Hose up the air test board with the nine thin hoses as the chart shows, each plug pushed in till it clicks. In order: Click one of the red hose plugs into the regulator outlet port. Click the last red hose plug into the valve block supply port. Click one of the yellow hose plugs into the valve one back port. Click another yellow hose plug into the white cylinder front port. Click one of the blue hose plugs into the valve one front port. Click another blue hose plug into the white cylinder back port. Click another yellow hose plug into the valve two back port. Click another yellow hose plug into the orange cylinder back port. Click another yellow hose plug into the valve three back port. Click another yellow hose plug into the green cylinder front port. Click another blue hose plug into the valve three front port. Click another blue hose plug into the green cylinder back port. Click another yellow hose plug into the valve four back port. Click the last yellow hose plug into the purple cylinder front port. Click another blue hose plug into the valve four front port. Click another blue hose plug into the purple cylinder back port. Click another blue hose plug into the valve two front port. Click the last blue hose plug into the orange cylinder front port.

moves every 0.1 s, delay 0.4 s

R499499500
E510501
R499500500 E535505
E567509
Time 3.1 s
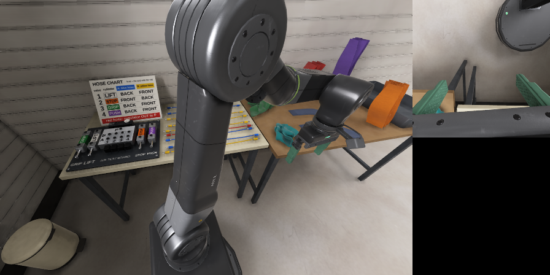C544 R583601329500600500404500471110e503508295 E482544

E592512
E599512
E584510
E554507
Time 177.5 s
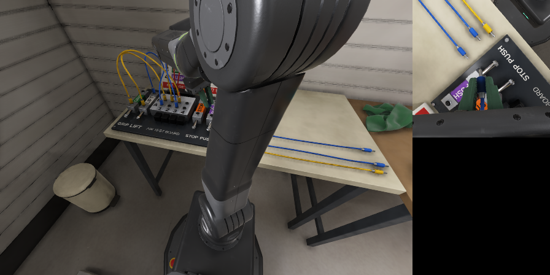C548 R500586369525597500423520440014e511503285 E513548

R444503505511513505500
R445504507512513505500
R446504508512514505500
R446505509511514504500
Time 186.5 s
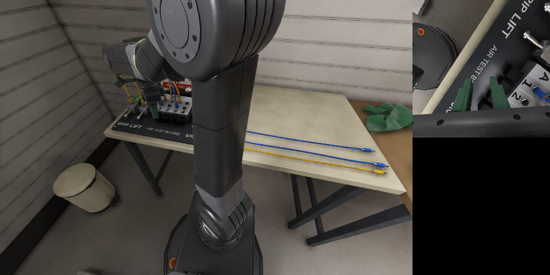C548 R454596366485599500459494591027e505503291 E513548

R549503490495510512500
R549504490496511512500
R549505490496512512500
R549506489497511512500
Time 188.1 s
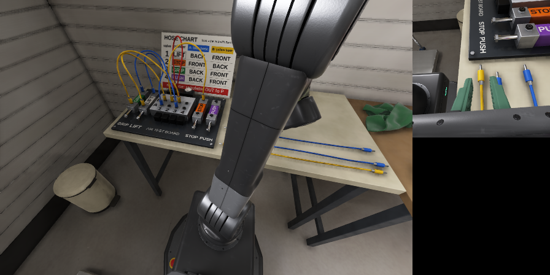C548 R530610346425564518523500597027e523504295 E513548

hold
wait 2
R499500501
R498501502
hold
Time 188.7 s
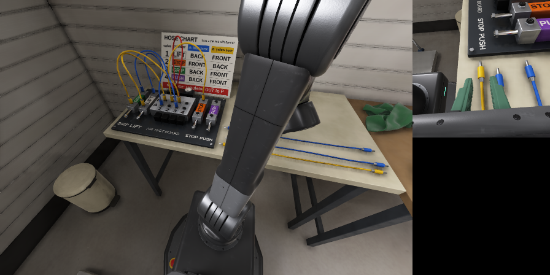C548 R530612346426564518524499597027e524504296 E513548

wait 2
R493503500
R486508502
R482511503
R482512503
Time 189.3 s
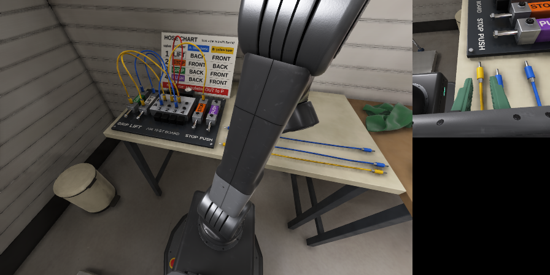C548 R529612347426564518524499597027e524504296 E513548

R487512502
R493511500
R496509500
R497506500
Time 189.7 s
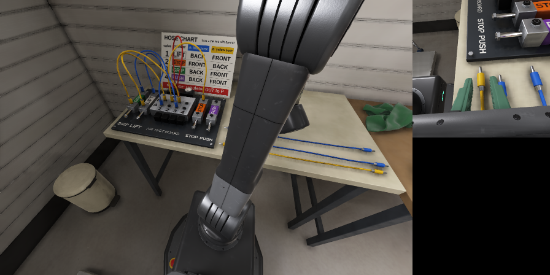C548 R523616348426564518523499597027e523504297 E513548

R499503501
R500501500
hold
R500500500500500500474
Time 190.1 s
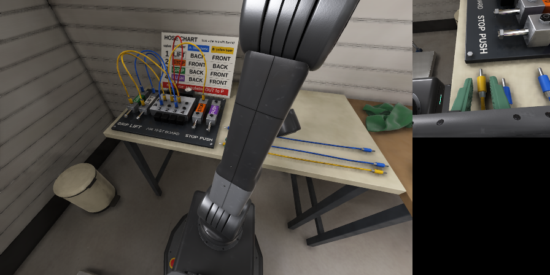C548 R520620348426564518524499597027e525505301 E513548

hold
hold
hold
hold
hold
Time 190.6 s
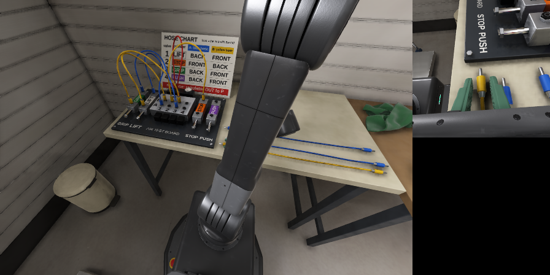C548 R520621349426564518524499597027e525505301 E513548

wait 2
R499494499500499500500
R497487499499498500500
R490478497499495499500
R482472495499490498500
R471472493499486497500
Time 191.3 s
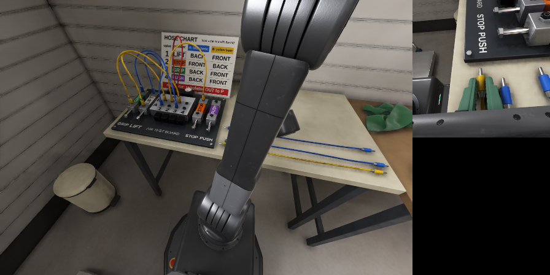C548 R520620348426564518523500597014e524505300 E513548

R462475493498484496500
R458480492498483495500
R456483492499482494500
R456486493499483494500
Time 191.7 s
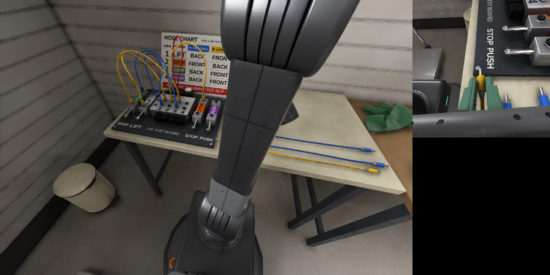C548 R514610347426567509512501599014e518504293 E513548

R457488494499483493500
R458490495501484492500
R458492495502484492500
R459493496502485491500
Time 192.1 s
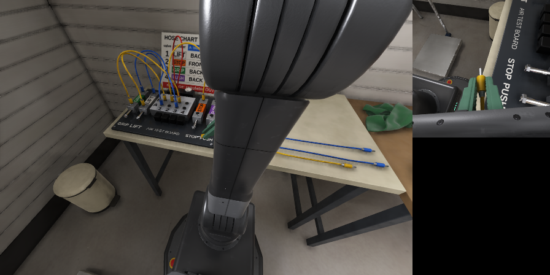C548 R493601343434574486483504598014e512503278 E513548

R460494498503485491500
R461495499504485491500
R462496499505486490500
R463497501506486490500
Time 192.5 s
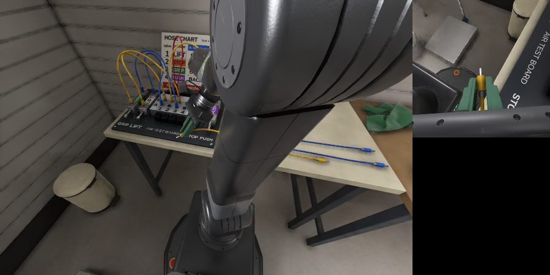C548 R474597341451583472460507591014e514503277 E513548

R463498503507486490500
R465499505508487491500
R467498508508487491500
R473498514509487491500
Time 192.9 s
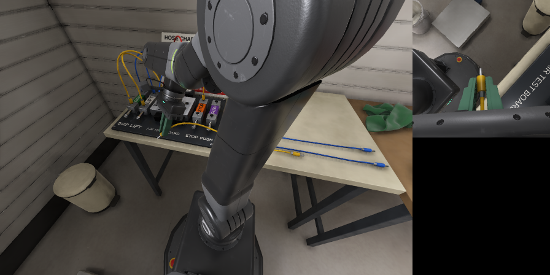C548 R457596341471591470441508580014e512503283 E513548

R481499521510488492500
R497498527511488492500
R512498530511487492500
R521498529512487493500
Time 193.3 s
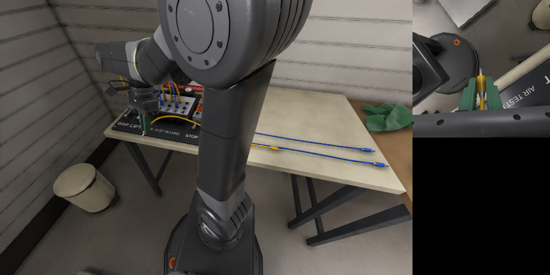C548 R444595344489597476429509569014e506503289 E513548

R527498528513487494500
R529497526513488495500
R530498525513488495500
R529498525513487495500
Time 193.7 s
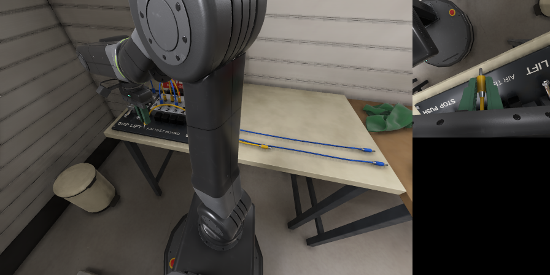C548 R446594358506600494416508554014e499504294 E513548

R529498525514487496500
R529498525514487497500
R528498525514487498500
R527499525514487499500
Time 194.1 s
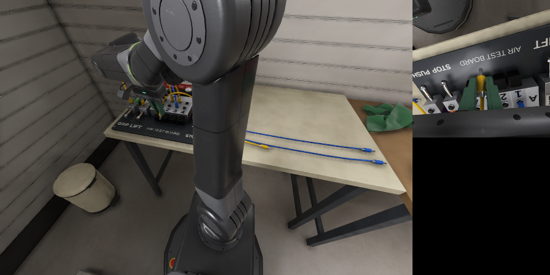C548 R457594368512599512409506540014e502504292 E513548

R525499525514487499500
R523499527514487500500
R519500529514487500500
R511502532513487501500
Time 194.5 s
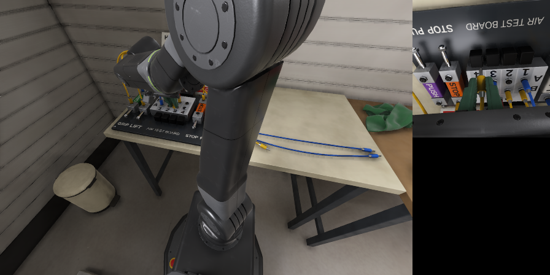C548 R468593379511593534403504522014e507503288 E513548

R504505534512488502500
R500509529510491502500
R499511521507494501500
R499511511504496501500
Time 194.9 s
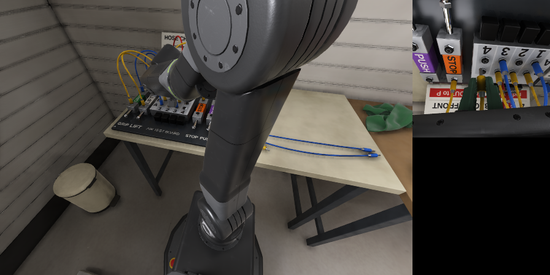C548 R477593394501583556400501500014e510503287 E513548

R500509503
R501505499
hold
hold
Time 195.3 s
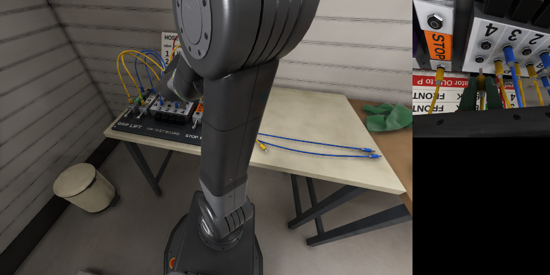C548 R477597403494577564401500490014e507503292 E513548

hold
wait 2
R501499500
hold
hold
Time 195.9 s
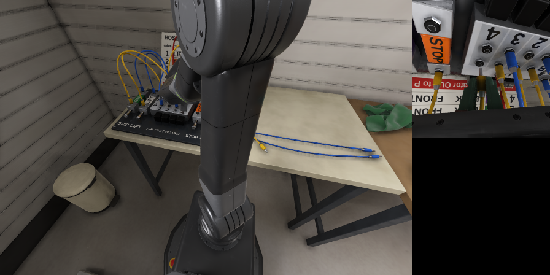C548 R477599403493576564401500489014e506504294 E513548

hold
R501502500
R501504500
R501505500
R501505500
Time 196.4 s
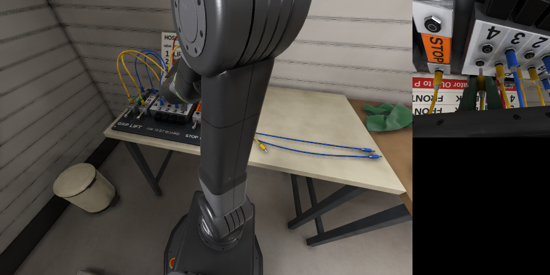C548 R477599403493576564401500489014e506504294 E513548

R501505500500500499500
R501505500
R501506499
R501506499
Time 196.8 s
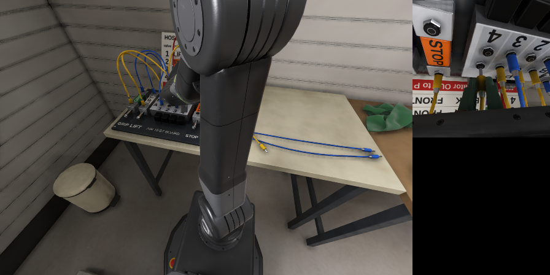C548 R477601404493576564401500489014e506504295 E513548

R501507500
R501509500
R501508500
R501510500498500500500
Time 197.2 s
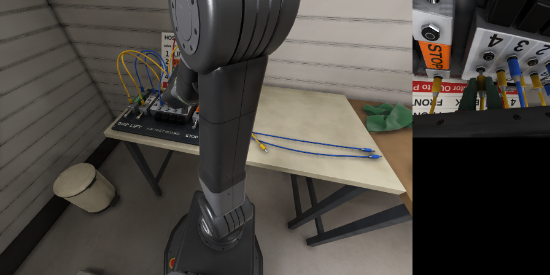C548 R477603404493576565401500489014e505504297 E513548

R501511501
R501513500
R501513500
R501514500
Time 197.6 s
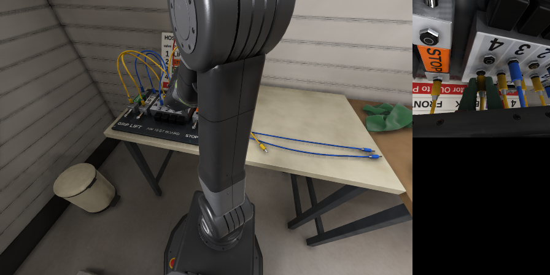C548 R477604404493576565401500489014e504504298 E513548

R500501501500500500500
R501501501498501500500
hold
hold
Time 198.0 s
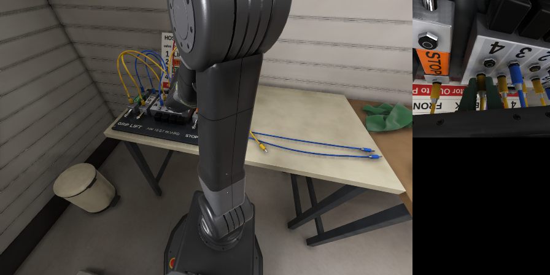C548 R477606404492575565401500488014e504504299 E513548

hold
hold
R501501500499500499513
hold
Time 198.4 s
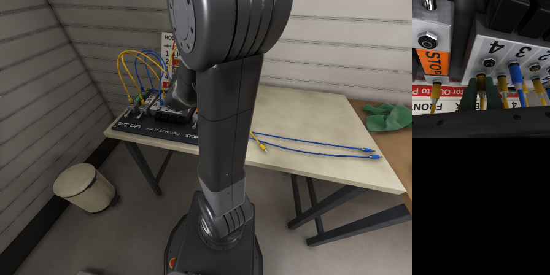C548 R477605404493576564401500489014e504504298 E513548

R501501499
hold
hold
hold
R501499499
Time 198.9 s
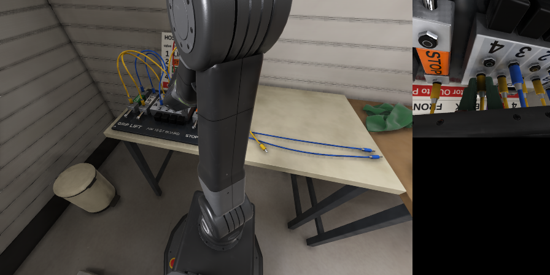C548 R477606404493577564401500489026e504504298 E513548

R501497495
R502494490499500500500
R503491481497500500500
R504490472494500499500
R505491464488499497500
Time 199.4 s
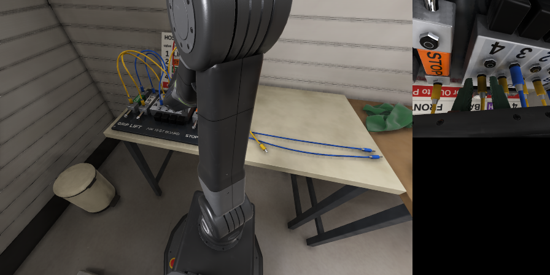C548 R477605403494577564401501489027e505504297 E513548

R506494461484499496500
R508495462482499496500
R511496463481499495500
R515496465481499495500
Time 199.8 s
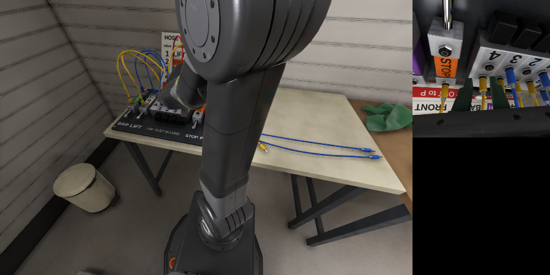C548 R479602394494581558401501489027e508503290 E513548

R520496466481499495500
R525497467481498495500
R529498469481498495500
R533498470481499495500
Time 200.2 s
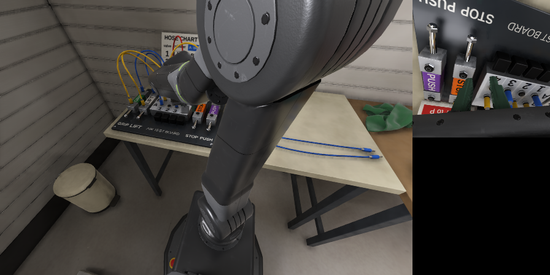C548 R483599375500595532401505486027e514503280 E513548

R537498470481499494500
R541499471481499494500
R545499472481498495500
R548499474481498495500
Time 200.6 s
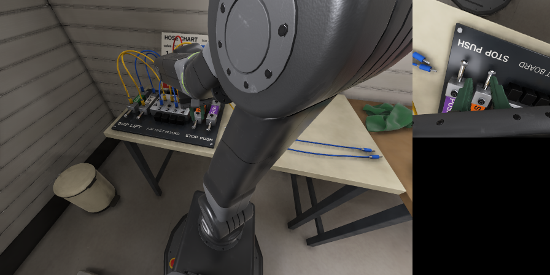C548 R495598361506600504402506482027e515503277 E513548

R551500476482498495500
R553501482482497496500
R554501488481496496500
R553504498481496496500
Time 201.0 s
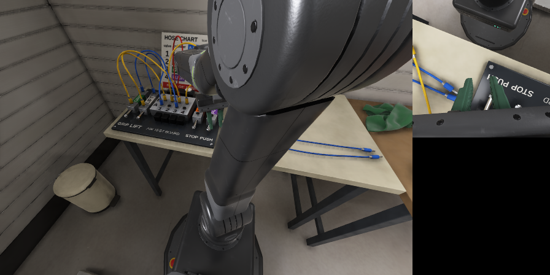C548 R514598348513596477403507477027e514503278 E513548

R550507508482495496500
R543512519482494495500
R534518526482494495500
R525523522485495495500
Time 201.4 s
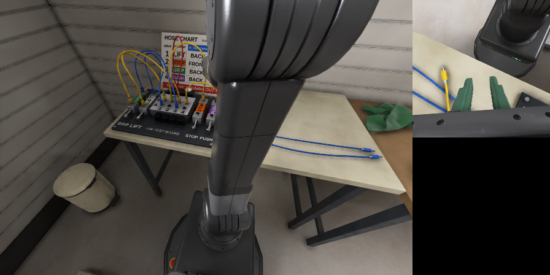C548 R537599343518586452405504470027e512503292 E513548

R518524513488496495500
R510518504493497497500
R505511499497498499500
R502505497
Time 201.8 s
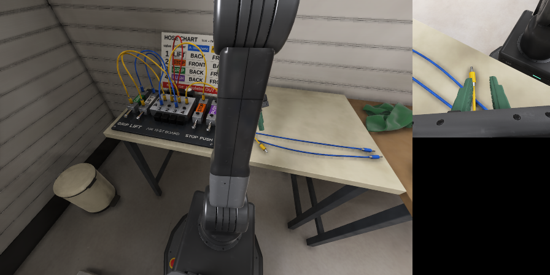C548 R551605351526572435407500463027e514508313 E513548

hold
hold
hold
R503503493
